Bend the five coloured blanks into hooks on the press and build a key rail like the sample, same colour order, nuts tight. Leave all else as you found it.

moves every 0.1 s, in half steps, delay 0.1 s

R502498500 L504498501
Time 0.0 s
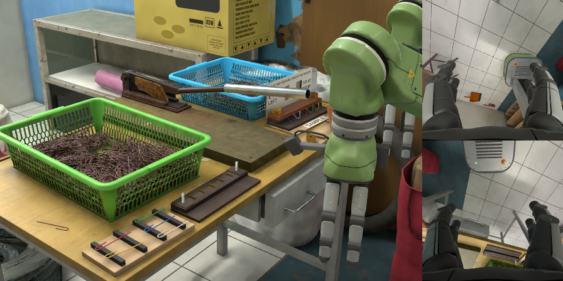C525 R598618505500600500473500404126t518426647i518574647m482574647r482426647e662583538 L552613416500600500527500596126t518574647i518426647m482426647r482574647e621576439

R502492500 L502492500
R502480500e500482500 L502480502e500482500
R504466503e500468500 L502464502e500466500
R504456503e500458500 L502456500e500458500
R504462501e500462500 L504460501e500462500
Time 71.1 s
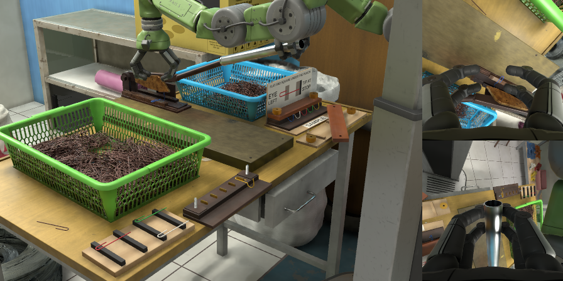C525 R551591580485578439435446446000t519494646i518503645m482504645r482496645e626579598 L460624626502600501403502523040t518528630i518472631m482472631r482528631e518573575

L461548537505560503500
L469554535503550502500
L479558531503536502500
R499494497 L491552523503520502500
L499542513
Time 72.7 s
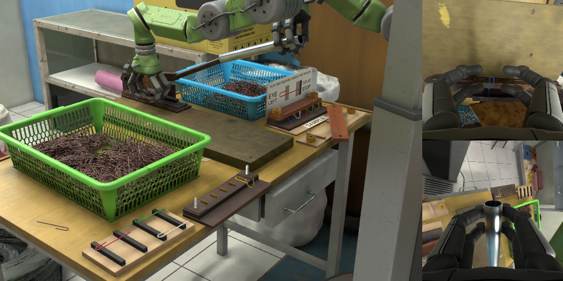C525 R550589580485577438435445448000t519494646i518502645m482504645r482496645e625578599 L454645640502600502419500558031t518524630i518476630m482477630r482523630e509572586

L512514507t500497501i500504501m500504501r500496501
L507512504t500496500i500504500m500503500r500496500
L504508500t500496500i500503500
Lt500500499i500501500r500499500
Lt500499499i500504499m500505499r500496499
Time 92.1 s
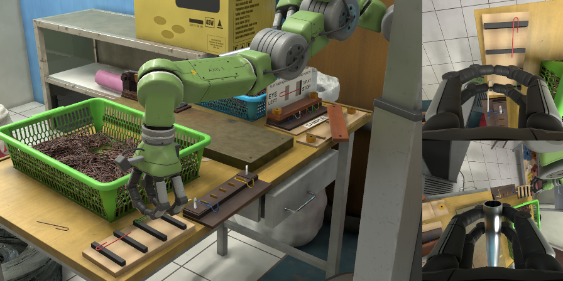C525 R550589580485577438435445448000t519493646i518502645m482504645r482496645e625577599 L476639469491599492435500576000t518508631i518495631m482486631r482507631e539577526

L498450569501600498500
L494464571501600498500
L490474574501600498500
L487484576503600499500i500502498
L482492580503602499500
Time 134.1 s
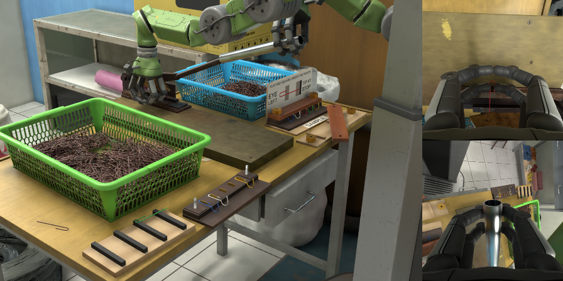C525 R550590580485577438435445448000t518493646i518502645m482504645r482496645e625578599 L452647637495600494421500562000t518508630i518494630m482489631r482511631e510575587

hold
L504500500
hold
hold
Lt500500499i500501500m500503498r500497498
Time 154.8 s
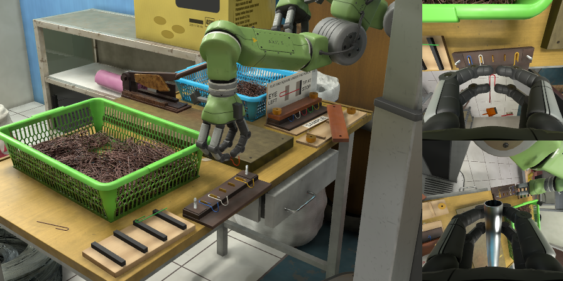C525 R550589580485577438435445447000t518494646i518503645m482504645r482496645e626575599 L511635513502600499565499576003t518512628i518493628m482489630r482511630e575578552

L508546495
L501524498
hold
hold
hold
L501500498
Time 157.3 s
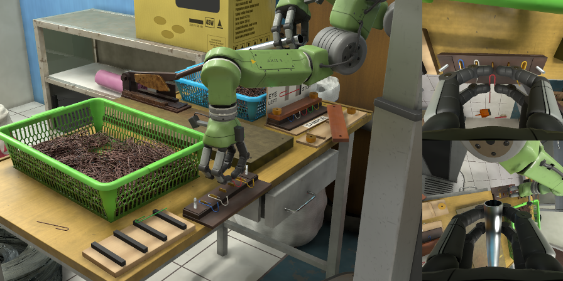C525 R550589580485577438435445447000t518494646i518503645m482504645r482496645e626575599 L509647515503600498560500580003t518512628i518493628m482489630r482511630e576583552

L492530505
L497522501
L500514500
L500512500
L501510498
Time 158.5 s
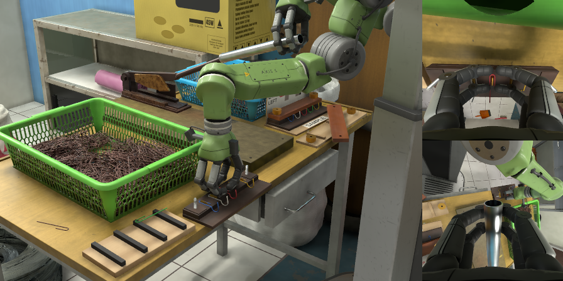C525 R550589580485577438435445447000t518494646i518503645m482504645r482496645e626575599 L508655516503600498560500580003t518512628i518493628m482489630r482511630e575586550

Li500493502m500497501r500503501
hold
hold
hold
L501486498t500499500i500501500m500501500r500499500
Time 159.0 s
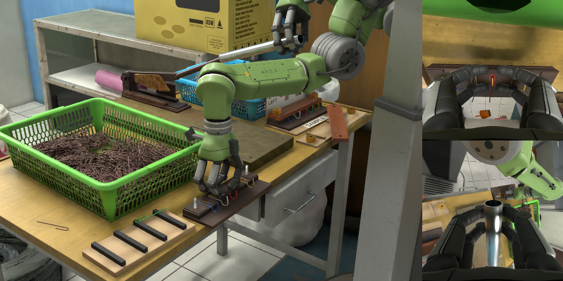C525 R550589580485577438435445447000t518494646i518503645m482504645r482496645e626575599 L508655516503600498560500580011t518514630i518486630m482486630r482514630e575586550

L499470497t500496499i500504498m500504498r500496498
L498450492i500505498m500505498r500495498
L492436483t500497499m500505498r500495498
L475432459502502501500t500502501i500499502m500499502r500501502
L458438435502504501500t500502501r500503502
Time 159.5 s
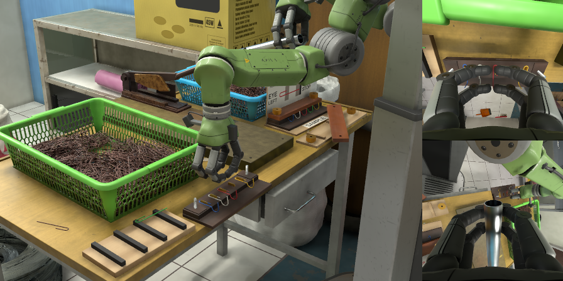C525 R550589580485577438435445447000t518494646i518503645m482504645r482496645e626575599 L506644514503600498560500580003t518510629i518490628m482491629r482509629e574583550

L439458419502506501500m500497502
L425478415502506501500
L420494416502504501500
L420500419501504503500
L429502429501504503500
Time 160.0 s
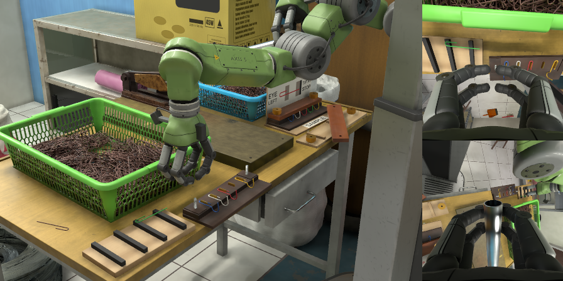C525 R550589580485577438435445447000t518494646i518503645m482504645r482496645e626575599 L489637493502600500564499577007t518512630i518488631m482488631r482512631e553582539

L439502442501504503500
L455502459
L473502472
L488500486
hold
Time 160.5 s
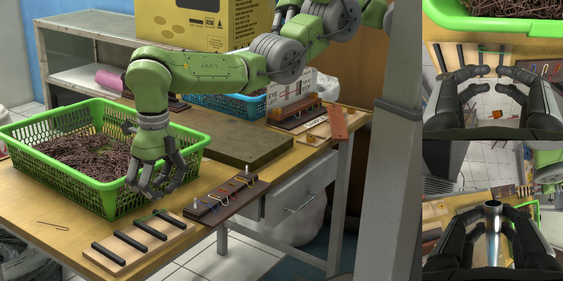C525 R550589580485577438435445447000t518494646i518503644m482504645r482496645e626575599 L476637481501600501565499576007t518512630i518488631m482488631r482512631e538581527

hold
hold
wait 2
L500500500
hold
hold
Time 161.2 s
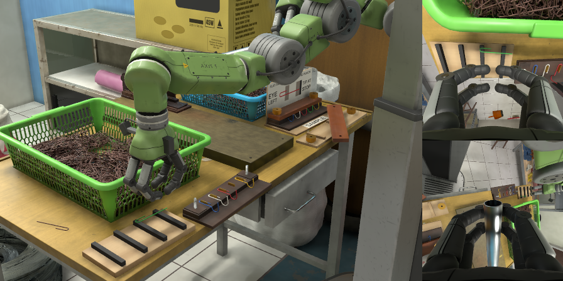C525 R550589580485577438435445447000t518494646i518503644m482504645r482496645e626575599 L476637481501600500565499576007t518512630i518488631m482488631r482512631e537581527

hold
L496510507
L489524514499500502500
L482542522
L480554525
L487558518
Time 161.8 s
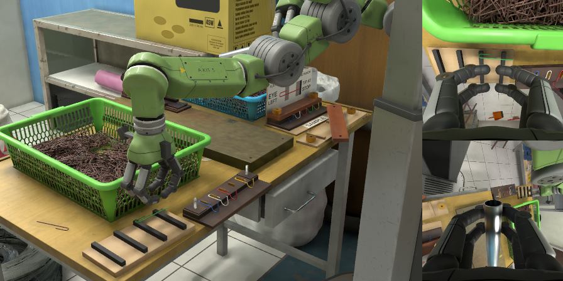C525 R550589580485577438435445447000t518494646i518503645m482504645r482496645e626575599 L474642484500600500565500576007t518512630i518488631m482488631r482512631e537583528

L495552509501500503500
L499538502
L504528498
L512514491
L521504485
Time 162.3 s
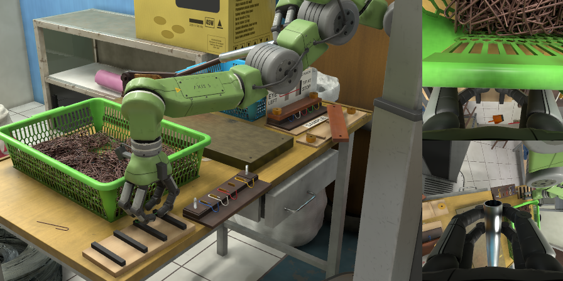C525 R550589580485577438435445447000t518494646i518503644m482504645r482496645e626575599 L471654487499600500565500576007t518512630i518488631m482488631r482512631e536587528

L524500480
L526500476
L526500476
L524496480
L515484490
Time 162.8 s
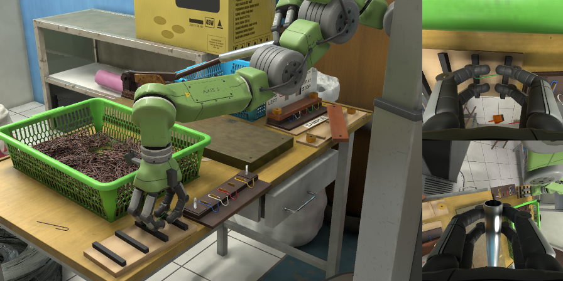C525 R550589580485577438435445447000t518494646i518503644m482504645r482496645e626575599 L477655482499600500565500576007t518512630i518488631m482488631r482512630e539587528

L505466496500498500500
L499448497500482500500
L496440495499462502500
L495450492501436503500
L496464488501414505500
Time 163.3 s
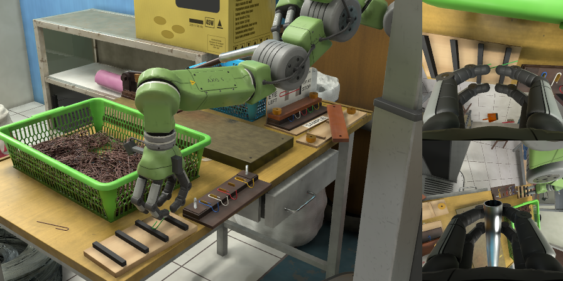C525 R550589580485577438435445447000t518494646i518503644m482504645r482496645e626575599 L478645480498600500555501583007t518512630i518488631m482488631r482512631e540584528

L496474488501404505500
L496474488501402505500e501488498
L494474487500402507500
L494476487500402507500
Ri500460467 L490486485499400506500
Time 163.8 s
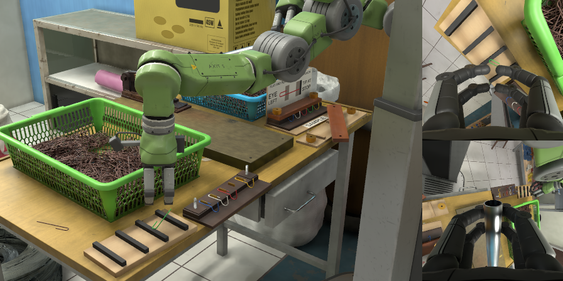C525 R550589580485577438435445447000t518494646i518503644m482504645r482496645e626575599 L477638477494600497477501597007t518512630i518488631m482488631r482512631e540579527

L490494482497404505500
L488502481495412504500
L490504482496424502500
L494504487499444502500
L496502491499462502500
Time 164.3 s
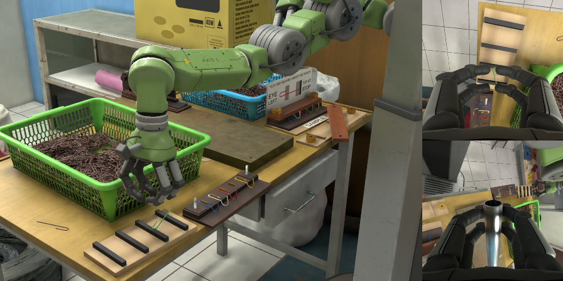C525 R550589580485577438435445447000t518494646i518503644m482504645r482496645e626575599 L474636473495599490414501550007t518512630i518488631m482488631r482512631e537576526

L499500495499482502500
L501500498499494502500
hold
hold
L502510501500498500500t500503500i500497500m500498500r500502500e500492500
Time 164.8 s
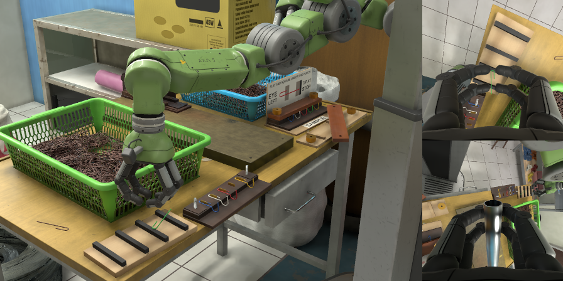C525 R550589580485577438435445447000t518494646i518503644m482504645r482496645e626575599 L473637472496599489406500534007t518512630i518488631m482488631r482512631e537575526

L503526502500496500500t500504500i500496500m500496500r500504500
L504546505500494500500
L506560506500494500500
L504556505500496500500
L503546502
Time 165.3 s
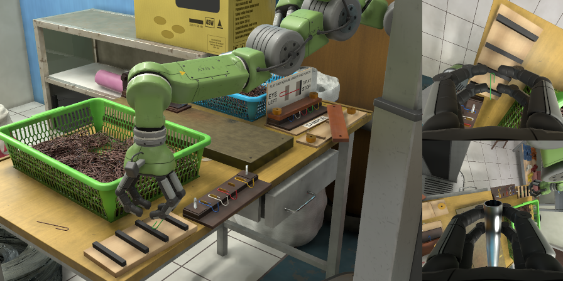C525 R550589580485577438435445447000t518494646i518503644m482504645r482496645e626575599 L474645473497599489405500531015t518516630i518485631m482484631r482516631e537576526

L500534500
L501526498
hold
L503504499
hold
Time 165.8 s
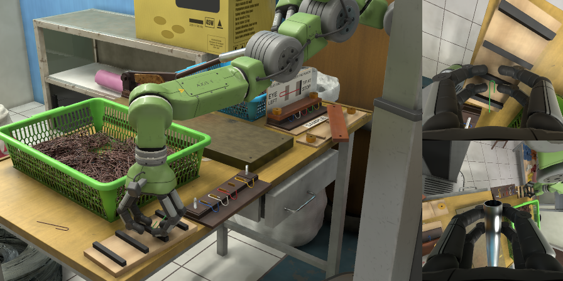C525 R550589580485577438435445447000t518494646i518503644m482504645r482496645e626575598 L474654473497599489405500530015t518516630i518484631m482484631r482516630e536579526

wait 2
Lr500501501
Lt500494501i500505500m500505500r500496501
hold
Lt500495500i500505500m500506500r500496501
Lt500496499i500505499m500506499r500495500
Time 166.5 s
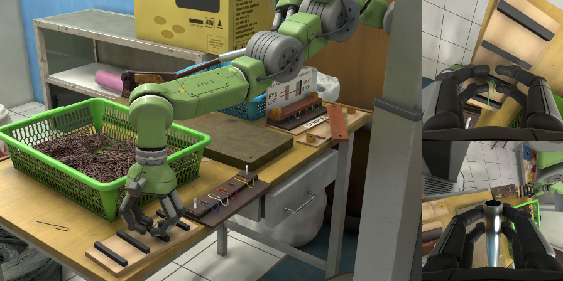C525 R550589580485577438435445447000t518494646i518503644m482504645r482496645e626575598 L474654473497599489405500530006t518511631i518488631m482488631r482512630e536579526

Lt500496500i500505500m500506500r500495501
Lt500497500i500505500m500500499r500500501
Lt500496500i500504500m500500499r500500499
Lt500500499i500502498m500505497r500496498
Lt500500498
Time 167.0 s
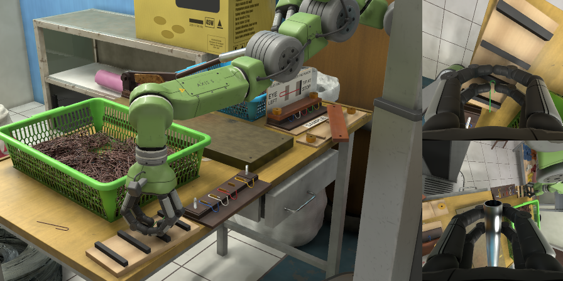C525 R550589580485577438435445447000t518494646i518503644m482504645r482496645e626575599 L474654473497599489405500530000t518506631i518493631m482490631r482511630e536579526

Li500502498
hold
hold
L501484498r500495498
L503464499
L501434503500506500500
